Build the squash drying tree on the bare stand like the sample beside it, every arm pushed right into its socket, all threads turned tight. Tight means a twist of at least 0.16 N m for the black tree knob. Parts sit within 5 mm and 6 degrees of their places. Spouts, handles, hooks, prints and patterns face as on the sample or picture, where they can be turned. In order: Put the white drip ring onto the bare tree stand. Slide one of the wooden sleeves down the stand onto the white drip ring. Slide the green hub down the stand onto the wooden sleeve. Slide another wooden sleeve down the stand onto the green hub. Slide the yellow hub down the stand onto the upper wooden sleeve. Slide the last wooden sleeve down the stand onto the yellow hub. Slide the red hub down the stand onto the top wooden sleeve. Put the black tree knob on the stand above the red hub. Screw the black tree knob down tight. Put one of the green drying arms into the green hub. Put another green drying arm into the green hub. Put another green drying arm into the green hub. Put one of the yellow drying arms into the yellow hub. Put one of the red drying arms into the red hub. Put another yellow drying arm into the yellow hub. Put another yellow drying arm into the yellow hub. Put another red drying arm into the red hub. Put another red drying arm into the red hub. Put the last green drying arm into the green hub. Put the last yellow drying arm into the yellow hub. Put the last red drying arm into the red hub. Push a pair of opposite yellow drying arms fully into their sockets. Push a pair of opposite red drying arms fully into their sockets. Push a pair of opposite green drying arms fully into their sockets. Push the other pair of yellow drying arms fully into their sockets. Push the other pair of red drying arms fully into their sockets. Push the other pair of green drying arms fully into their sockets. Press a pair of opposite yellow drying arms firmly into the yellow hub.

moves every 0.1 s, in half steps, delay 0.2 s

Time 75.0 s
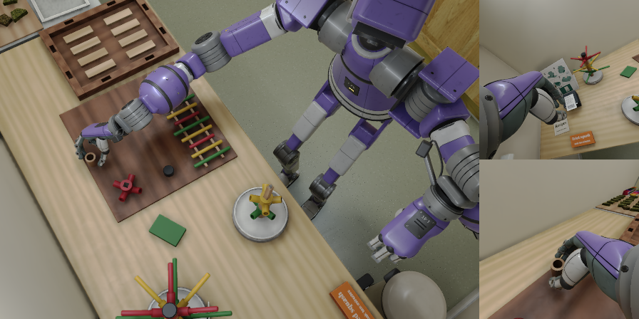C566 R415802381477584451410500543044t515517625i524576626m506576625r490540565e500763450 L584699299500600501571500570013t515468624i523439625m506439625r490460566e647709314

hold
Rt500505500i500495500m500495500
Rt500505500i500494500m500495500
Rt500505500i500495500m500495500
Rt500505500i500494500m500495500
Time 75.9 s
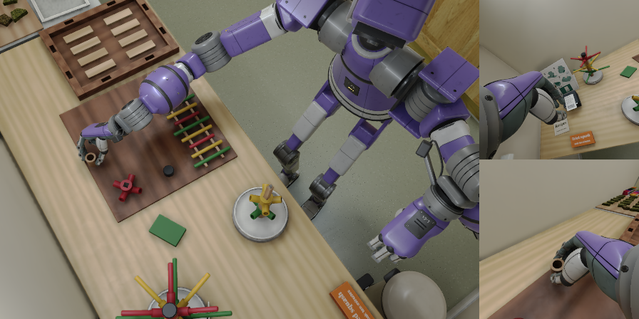C566 R415802381477584451410500543025t515525625i524565626m506567626r490540565e500763450 L584699298500600501571500570013t515468624i523439625m506439625r490460566e647709314

Rt503529490i498488495m499487495
Rt503527491i498487496r500500497
R502488501t503525491r500500497
R504466500e492490511
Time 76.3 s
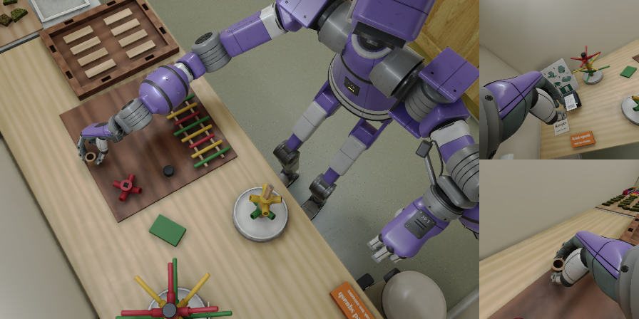C566 R415802381477584451410500543022t515528624i523565625m506566625r490540563e500763450 L583699298500600501571500570013t515468624i523439625m506439625r490460566e647709314

R524450493500490500500r500500497e490490528
R559448482498472499500
R588448474497460501500t501524491m500487495r500501497
R601446472497454501500
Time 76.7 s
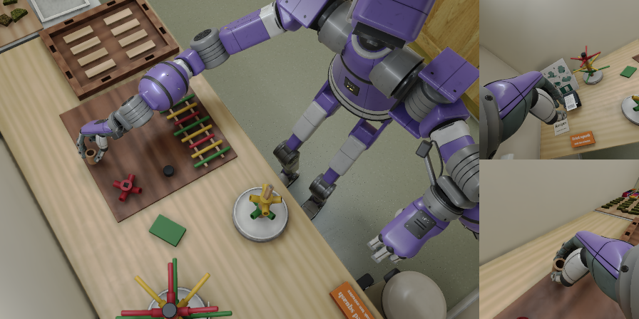C566 R417796380478584450409500541021t516529624i523564625m505566625r490540560e499761453 L583699298500600501571500570013t515468624i523439625m506439625r490460566e646709314

R607446468498450499500
R605446468498450499500t500524492r500501499e495484543
R608446467498448499500e493480535
R608444467498448499500e491480525
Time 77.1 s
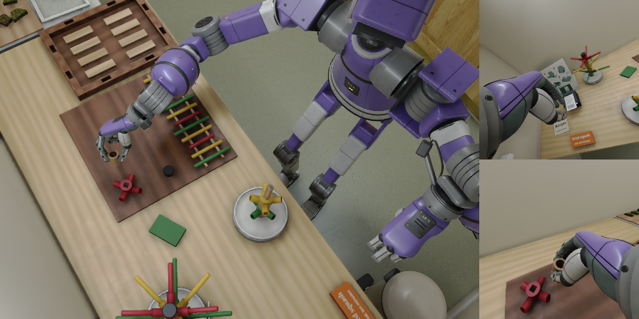C566 R438785374494583444401500511021t516529624i523564625m505566625r490541557e499762464 L584699299500600501571500570013t515468624i523439625m506439625r490460566e646709314

R608444467500448500500
R606444466500448500500r500501499
R606444466500448500500
R607442464498448499500
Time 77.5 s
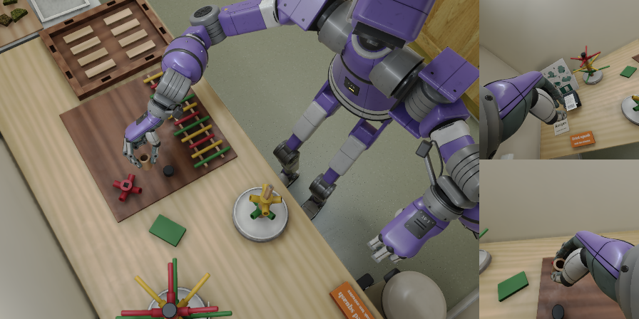C566 R461773367514583445403499475021t515529624i523563625m505566625r490542557e497758470 L584699299500600501571500570013t515468624i523439625m506439625r490460566e647709314

R607442464498448499500
R608442462500448500500
R606444463499450502500
R606444461500448500500
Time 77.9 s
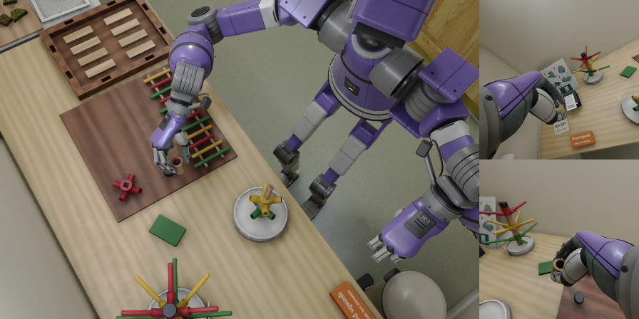C566 R484762360532583454419499441021t515529624i523563625m505566625r490543556e495755465 L583699299500600501571500570013t515468624i523439625m506439625r490460566e646709314

R607444460500448500500
R607446460502450501500
R603452464502454501500
R593458465502458501500
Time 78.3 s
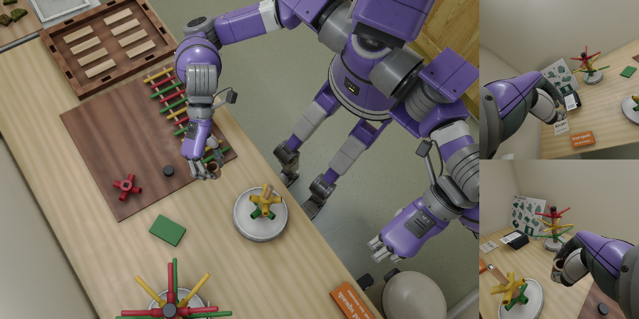C566 R507750353546583469446499416021t515529624i523563625m505566625r490543556e493752452 L583699299500600500571500570013t515468624i523439625m506439625r490460566e646709314

R580466468500462500500e508474434
R571474472501468498500
R557484478501474498500
R542496484500482500500
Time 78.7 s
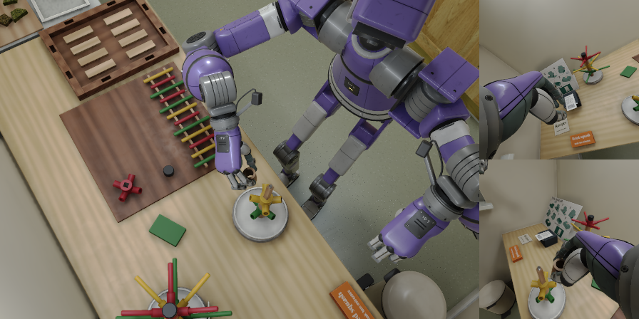C566 R527741346552584486475499403021t515529624i523563625m505566625r490543556e495746436 L584699298500600500571500570013t515468624i523439625m506439625r490460566e646709314

R526502489500488500500t500524491
R512502495
hold
hold
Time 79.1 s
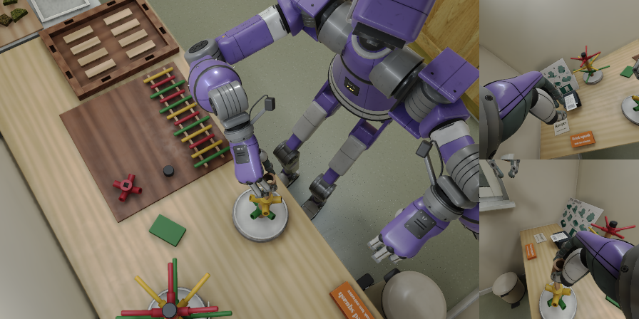C566 R537739343554584494490500401021t515529624i523563625m505566625r490543556e497745428 L584699298500600501571500570013t515468624i523439625m506439625r490460566e646709314

R502502501497502510500
R506502501496500520500
R510502503496500525500
R510502503498500521500
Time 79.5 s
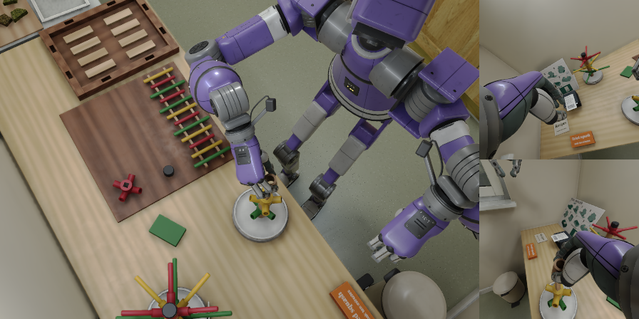C566 R537740343552585494490499401021t514529624i523563625m505567625r490543556e497744428 L583699299500600501571500570013t515468624i523439625m506439625r490460566e646709314

R505502503498500512500
hold
hold
R498500499500500500500
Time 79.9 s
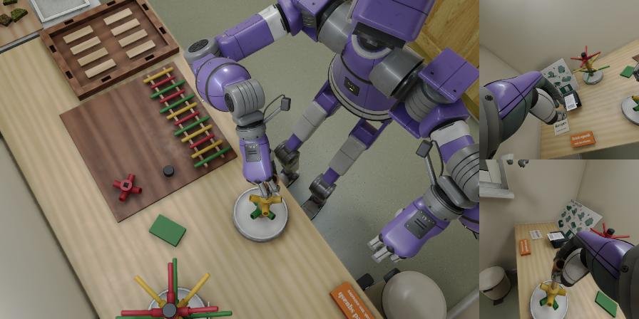C566 R539740343539592492490495401021t514529624i523563625m505567625r490543556e497742427 L584699298500600501571500570013t515468624i523439625m506439625r490460566e646709314

hold
R501498498
R503500499501500503500
R503506499
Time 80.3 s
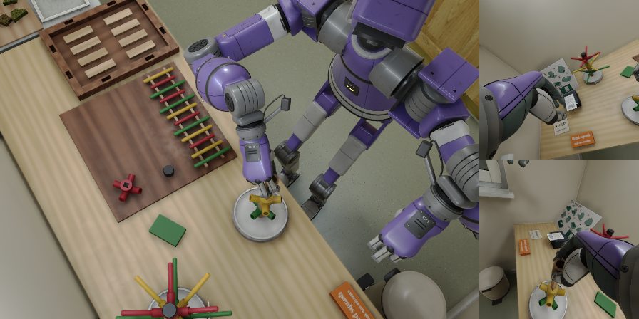C566 R538740343539592492490495401021t514529624i523563625m505567625r490543556e497742427 L584699298500600501571500570013t515468624i523439625m506439625r490460566e646709314

R500514500
R500518500
R500516500
R500514500
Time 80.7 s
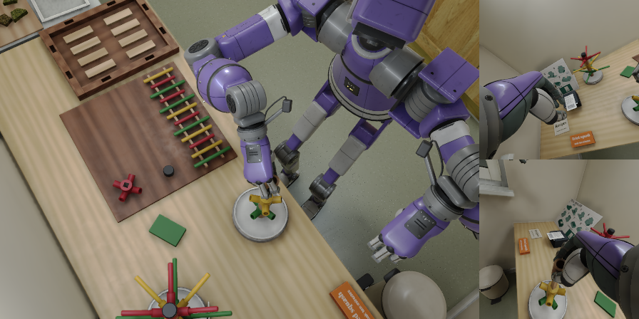C566 R539742343538592492490496401021t514529624i523563625m505567625r490543556e497742427 L584699298500600501571500570013t515468624i523439625m506439625r490460566e646709314

R500510500
R500506500
hold
hold
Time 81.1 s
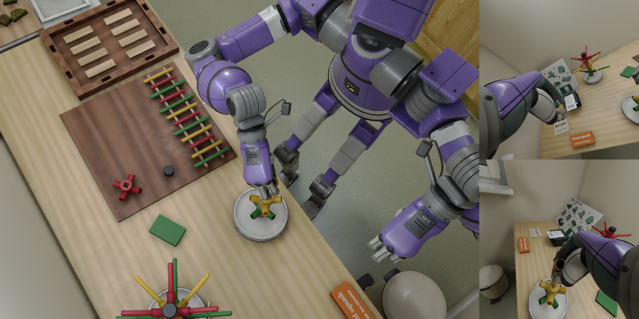C566 R539745343538592492490495401021t514529624i523563625m505567625r490543556e497744428 L584699298500600501571500570013t515468624i523439625m506439625r490460566e646709314

hold
R500520500
R499542502
R499558502
R500564500499500497500
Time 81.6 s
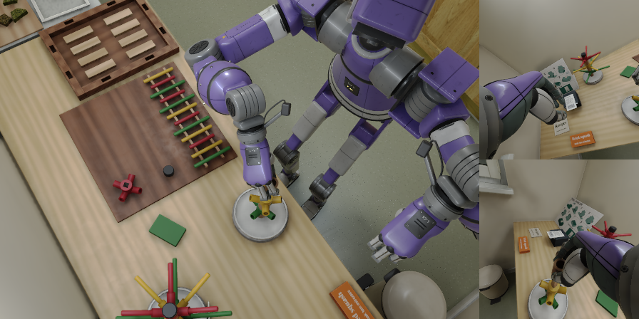C566 R539746343538592492490495401021t514529624i523563625m505567625r490543556e497745428 L584699298500600501571500570013t515468624i523439625m506439625r490460566e646709314

R500556500
R500544500
R500522500
R500508500
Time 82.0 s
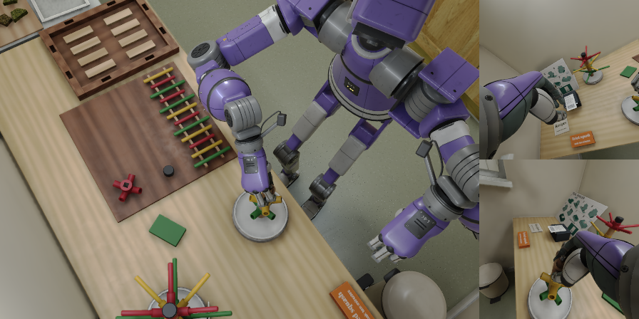C566 R539759343539592492490495401021t514529624i523563625m505567625r490543556e498753433 L583699298500600501571500570013t515468624i523439625m506439625r490460566e646709314

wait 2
Rt501512497i499494499m500493498
Rt500501500i500499500m500499500
Rt500499500i500501500m500501500
Rt500499500i500502500m500502500
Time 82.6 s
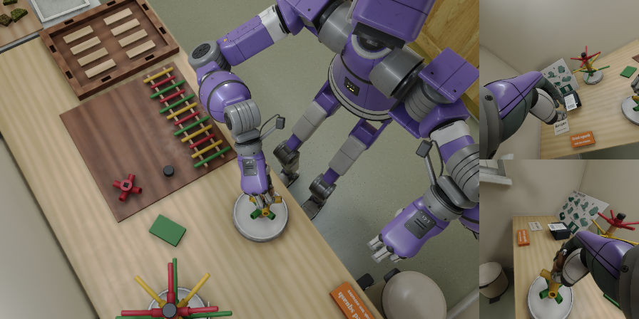C566 R539762343539592492490495401021t514528624i523563625m505567625r490543556e499754434 L583699298500600501571500570013t515468624i523439625m506439625r490460566e646709314

Rt500499500i500502500m500502500
Rt500498500i500503500m500503500
Rt500492500i500509500m500508500r500498504
Rt501491500i500510500m500508500r500499505
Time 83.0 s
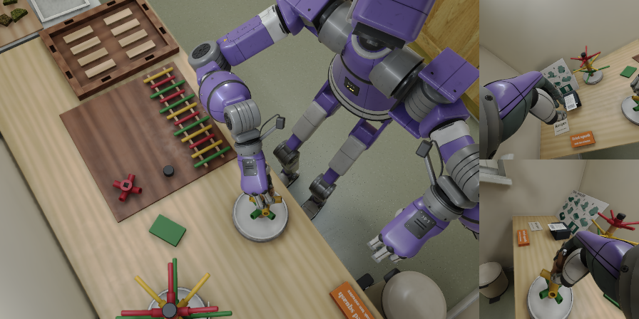C566 R539762343539592492490495401026t514526624i524566625m505569625r490543556e499754434 L583699298500600501571500570013t515468624i523439625m506439625r490460566e646709314

Rm501505500r500499505
Rr500499506
hold
Ri500501500r500499504
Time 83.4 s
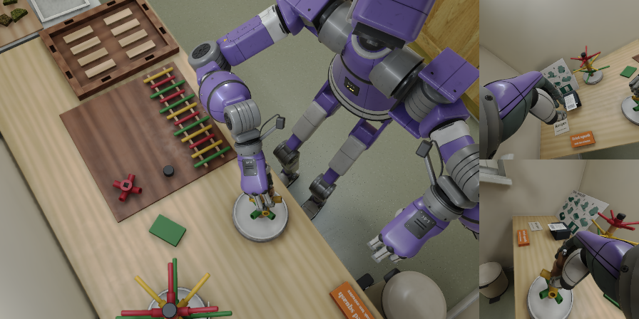C566 R539762343539592492490495401043t514518624i524575625m506577625r490542560e499754434 L583699298500600501571500570013t515468624i523439625m506439625r490460566e646709314

R497488501
R495468502
R475456500500504500500
R444462500499510497500
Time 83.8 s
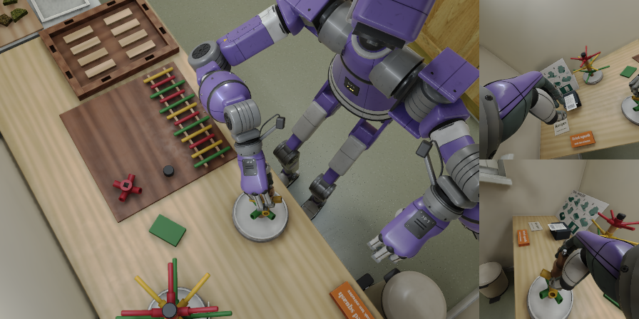C566 R539761343539592492490495401045t515517624i524577625m506577625r490540566e499754434 L583699298500600501571500570013t515468624i523439625m506439625r490460566e646709314

R414486500497516494500
R394516503496520491500
R385538507496524491500
R386546510496526491500
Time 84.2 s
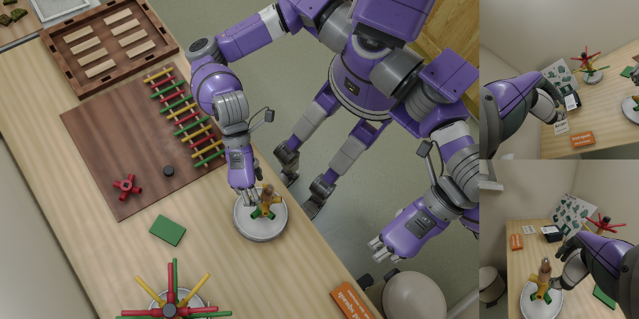C566 R528754343540591488484494402045t515517624i524577625m506577625r490540566e496750435 L584699298500600501571500570013t515468624i523439625m506439625r490460566e646709314

R389548514496526491500
R389552518498528492500
R390552523499528493500
R393552527499528493500e499506536
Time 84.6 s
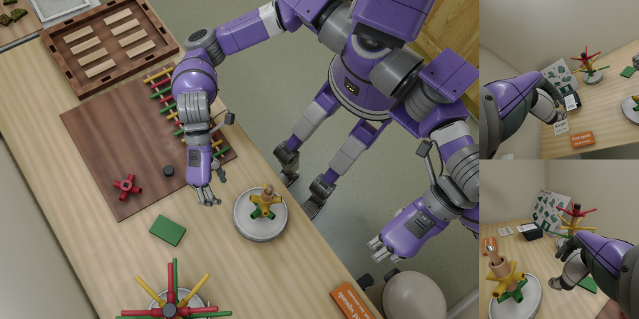C566 R504763345544587478466494406045t515517624i524577625m506577625r490540566e495754446 L584699298500600501571500570013t515468624i523439625m506439625r490460566e646709314

R392554529498530495500e500504534
R393552532500530496500
R395552532502530496500
R394550534502532496500
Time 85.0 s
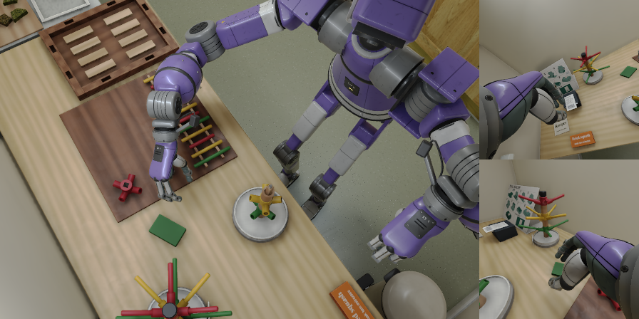C566 R481774350543585468447495415045t515517624i524577625m506577625r490540566e496756454 L583699299500600500571500570013t515468624i523439625m506439625r490460566e647709314

R402544532502530496500
R408540528503528499500
R421534521503526499500
R433532516503524499500
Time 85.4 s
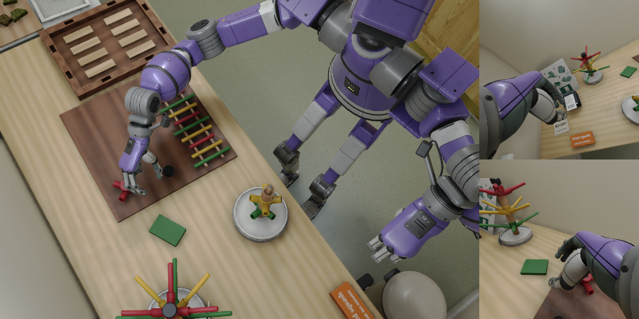C566 R459784357538584460430498429045t515517624i524577625m506577625r490540566e496757456 L583699298500600501571500570013t515468624i523439625m506439625r490460566e647709314

R448530513500520500500
R466528509500514500500
R482522504500508500500
R493510501502504501500
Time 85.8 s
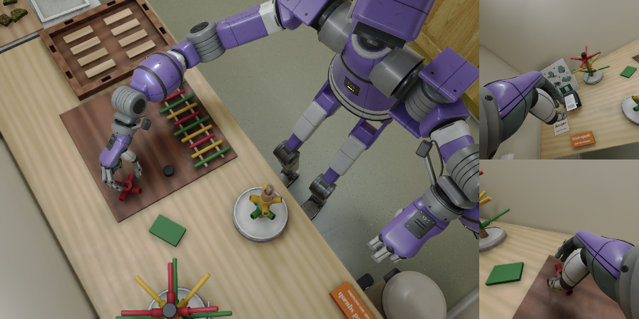C566 R444791360532584456419500442045t515517624i524577625m506577625r490540566e496757454 L583699298500600501571500570013t515468624i523439625m506439625r490460566e647709314

hold
hold
hold
R500518500
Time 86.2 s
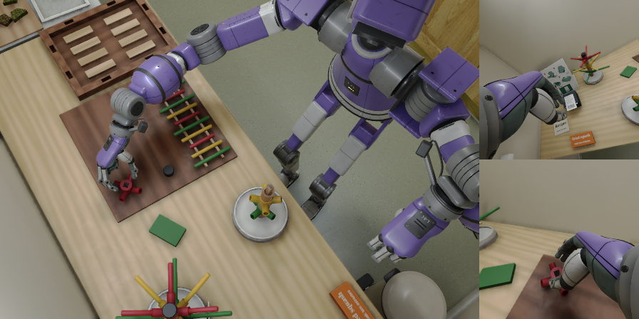C566 R441794361530584455417500445045t515517624i524577625m506577625r490540566e496757453 L584699298500600501571500570013t515468624i523439625m506439625r490460566e647709314

R500536500
R501542498
R501534498
R500520500
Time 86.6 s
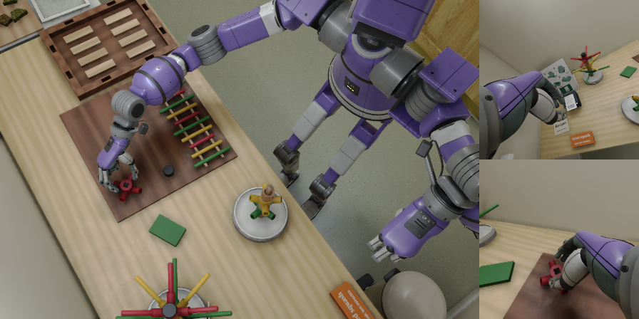C566 R441797361530584455417500445045t515517624i524577625m506577625r490540566e497758452 L584699299500600501571500570013t515468624i523439625m506439625r490460566e647709314

hold
hold
hold
Rt500505500i500495500m500495500
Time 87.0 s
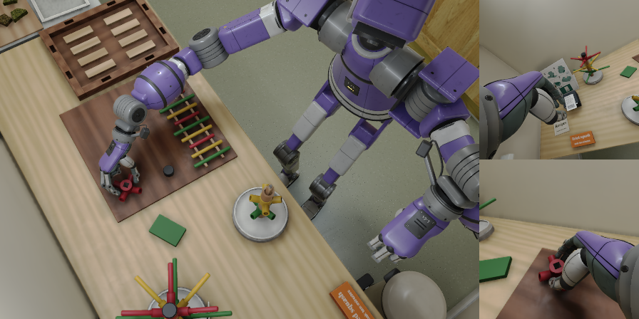C566 R441802361530584455417500445045t515517624i524577625m506577625r490540566e498760451 L583699299500600501571500570013t515468624i523439625m506439625r490460566e647709314

hold
Rt500505500i500495500m500495500
Rt500504500i500495500m500495500
Rt500504500i500495500m500495500
Rt500504500i500495500m500495500
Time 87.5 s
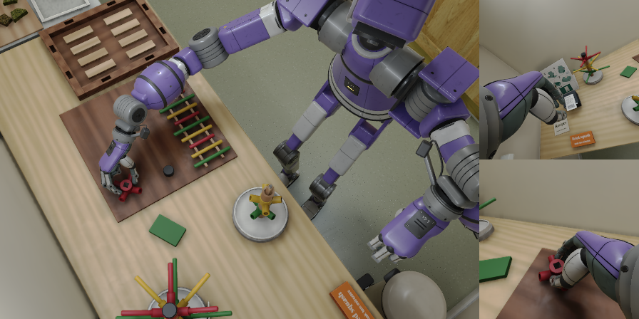C566 R441802361530584455417500445035t515522624i524572625m506572625r490540566e498760451 L583699299500600501571500570013t515468624i523439625m506439625r490460566e647709314

Rt500499500i500495500m500499500
Rt500505499i500498499m500497499
R500502500t501516496i499494498m500493497r500500498
Rt502526493i498490497m499489496r500500497
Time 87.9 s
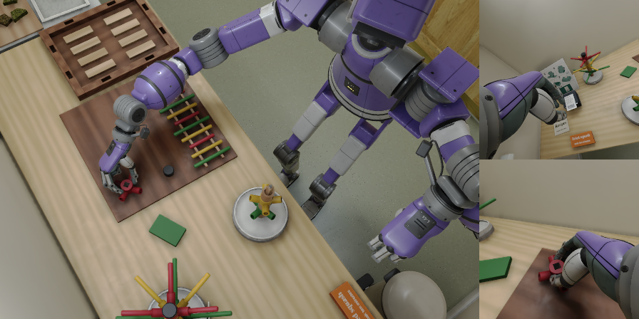C566 R441802361530584455417500445031t515522625i524567626m506568626r490540566e498760451 L584699298500600501571500570013t515468624i523439625m506439625r490460566e647709314

R502488501t503527491i498488496m499487495
R503464499i498487496r500500497
R522444496499492502500t502526492i499486496m500487495r500500497
R558434492498478504500e489488533
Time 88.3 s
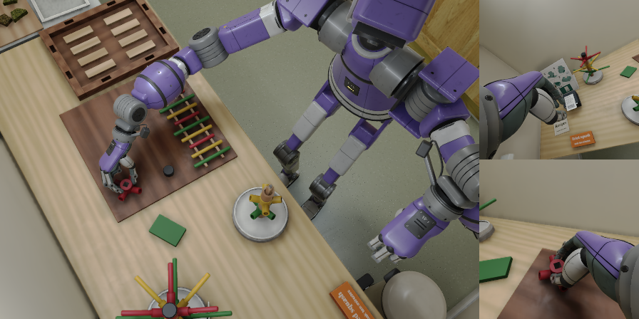C566 R442800361530584455417500445027t515525624i523567625m506567625r490540563e498760451 L583699298500600501571500570013t515468624i523439625m506439625r490460566e647709314

R591432487500466504500r500500497
R603430485499462506500
R608428480500460504500
R606428479501462503500r500501498
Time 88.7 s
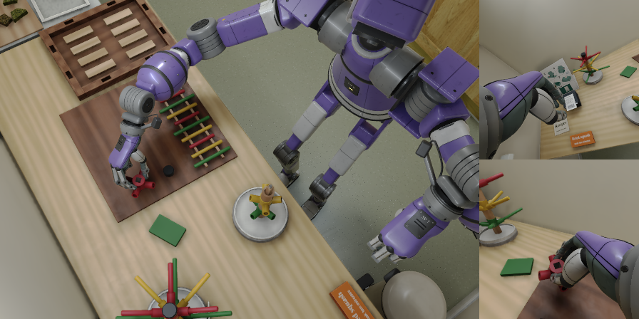C566 R455787359534585460427497432027t515525624i524566625m507567625r490540559e496758457 L583699299500600501571500570013t515468624i523439625m506439625r490460566e647709314

R607424477501462503500
R603424477501466503500
R601422476502468501500r500501499
R602420475502468501500
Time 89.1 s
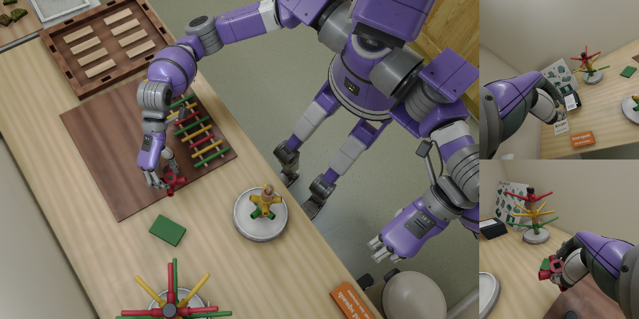C566 R477772355541586470447495415027t515525624i524566625m507567625r490541557e495755458 L583699298500600501571500570013t515468624i523439625m506439625r490460566e647709314

R602420475502468501500
R601424476501470498500e493466449
R601424476502472496500
R603426476502472496500
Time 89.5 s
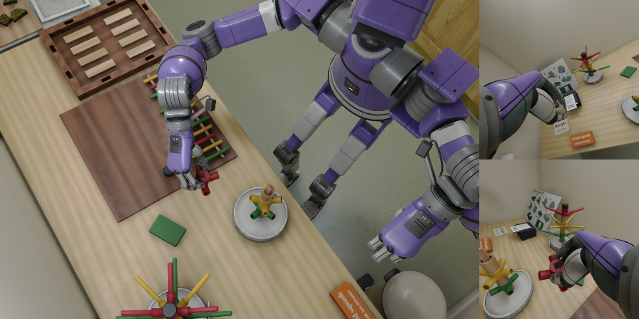C566 R499755350545587481468496405027t515525624i524566625m507567625r490542556e493750450 L584699298500600501571500570013t515468624i523439625m506439625r490460566e647709314

R601436476502474496500
R595450478503476495500
R586466482503480495500
R574480485501482494500
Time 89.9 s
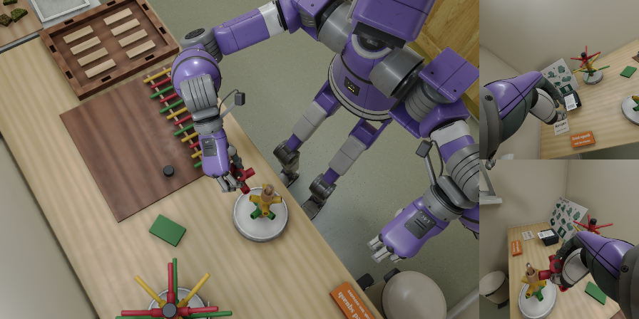C566 R520741346550586492487498401027t515525624i524566625m507567625r490542556e493743437 L584699298500600501571500570013t515468624i523439625m506439625r490460566e647709314

R560496489501484494500
R540512492500486496500
R522518496501490498500
R507510499501496498500
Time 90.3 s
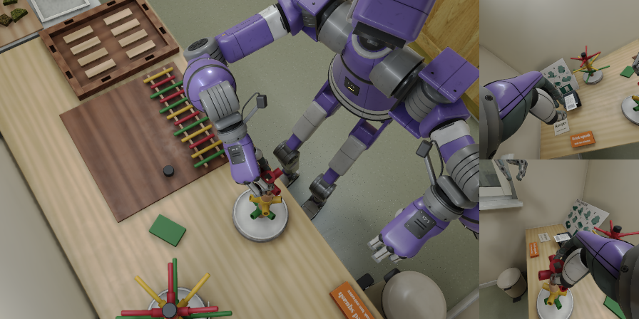C566 R535737343554584500500500400027t515525624i524566625m507567625r490542556e496741427 L584699298500600501571500570013t515468624i523439625m506439625r490460566e647709314

hold
hold
R499502497499494502500
R500506496498488504500
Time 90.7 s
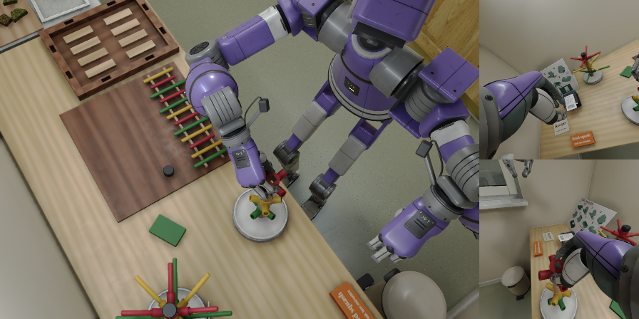C566 R537739343554584502503500400027t515525624i524566625m507567625r490542556e498743426 L583699299500600501571500570013t515468624i523439625m506439625r490460566e647709314

R502512496498490504500
R501516498
R500516500
R499516502
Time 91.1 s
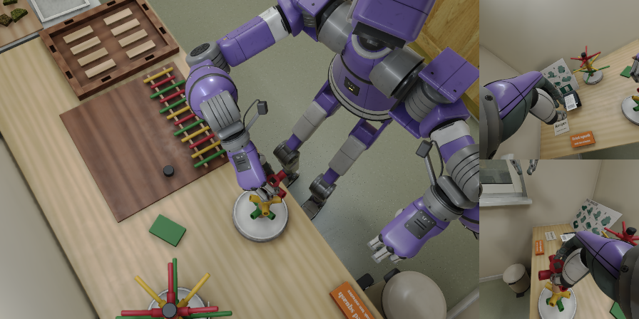C566 R537741342553585504509499400027t515525624i524566625m507567625r490542556e498743425 L584699298500600501571500570013t515468624i523439625m506439625r490460566e647709314

R500514500
R500512500
R500520500500494500500
R500530500500490500500
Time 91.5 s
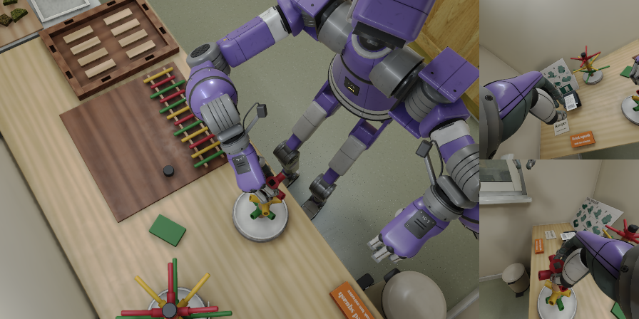C566 R537744342553585504509499400027t515525624i524566625m507567625r490542556e498745426 L583699298500600501571500570013t515468624i523439625m506439625r490460566e647709314

R499534497500488500500
R499530497500488500500
R501520498
hold
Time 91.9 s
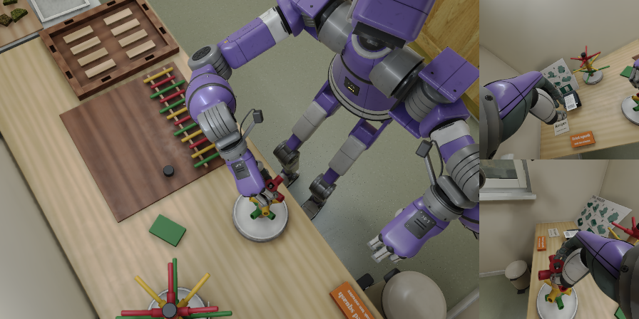C566 R537750343552585508516499401027t516525624i524566625m507567625r490542556e499748426 L584699299500600501571500570013t515468624i523439625m506439625r490460566e647709314

hold
R500500500
hold
R500500500500496500500
R500500500500494500500
hold
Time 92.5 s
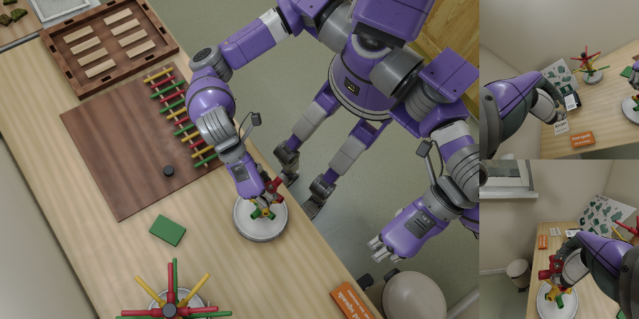C566 R537752342552585509517499402027t516525624i524566625m507567625r490542556e500749426 L583699298500600501571500570013t515468624i523439625m506439625r490460566e647709314

hold
Rt501520494i498490497m499491497r500501499 Lt500497500i500502500m500502500
Rt500507498i499497499m500497499r500501500 Lt501495499i500501500m500501500
Rt500499500i500501500m500501500r500499500 Lt502485495i499506498m500506497r500500498
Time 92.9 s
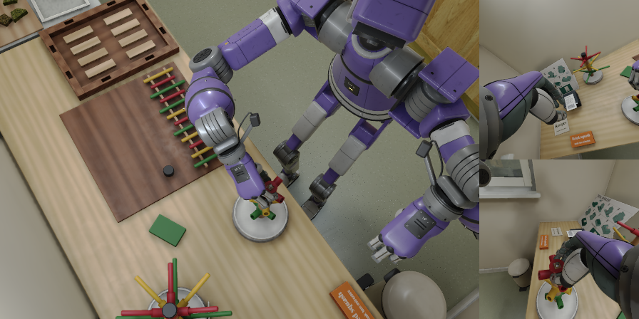C566 R537752342552585510520499402027t516525624i524566625m507567625r490542556e500749425 L583699298500600501571500570013t515468624i523439625m506439625r490460566e647709314

Rt500499500r500499501 Lt500498500i500501500m501500500r500499500
Rt500499500i500502500m500502500 Lt501492498i500504499m500504499r500500499
Rt500498500i500502500m500502500 Lt501486494i499508497m500507497r500500497
Rt500495500i500506500m500506500r500500501 Lt499503501i500499501m500499501r500500501
